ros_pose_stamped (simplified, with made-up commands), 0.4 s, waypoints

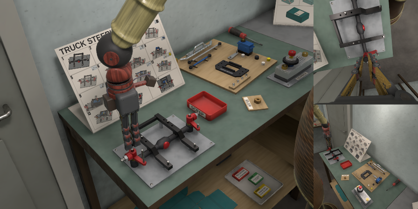R 422 503 992, -1 0 -100, -100 8 1, 15. Base. Camera -200 773 1621, 68 -40 -61, -55 -83 -7
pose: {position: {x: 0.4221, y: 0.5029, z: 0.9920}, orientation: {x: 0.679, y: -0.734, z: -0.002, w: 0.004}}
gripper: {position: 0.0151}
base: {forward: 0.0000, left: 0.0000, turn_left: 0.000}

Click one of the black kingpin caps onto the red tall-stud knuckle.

pose: {position: {x: 0.4228, y: 0.5031, z: 0.9900}, orientation: {x: 0.681, y: -0.732, z: -0.001, w: 0.000}}
gripper: {position: 0.0000}
base: {forward: 0.0006, left: -0.0001, turn_left: 0.000}
